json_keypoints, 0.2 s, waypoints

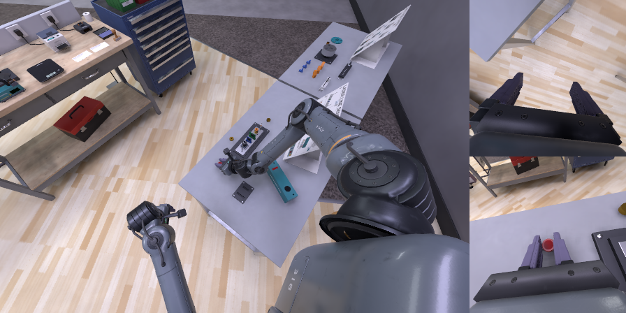R 485 -380 21, 75 -8 -66, -11 -99 0, 25. L 464 -9 147, -1 -5 -100, -56 83 -3, 94. Base. Camera 193 -55 895, 24 -40 -88, -86 -52 0
{"right": {"points": [395.1, -370.3, 99.9, 487.6, -357.7, 21.2, 482.9, -402.4, 21.3]}, "left": {"points": [465.2, -3.2, 266.8, 432.2, 38.6, 145.0, 495.9, -55.9, 148.8]}, "base": [0.0, 0.0, 0.000]}

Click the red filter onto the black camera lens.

{"right": {"points": [395.2, -370.1, 120.0, 486.3, -370.1, 41.3, 484.2, -390.0, 41.3]}, "left": {"points": [465.1, -3.3, 266.8, 432.2, 38.4, 145.1, 495.8, -56.1, 148.8]}, "base": [0.0, 0.2, 0.000]}
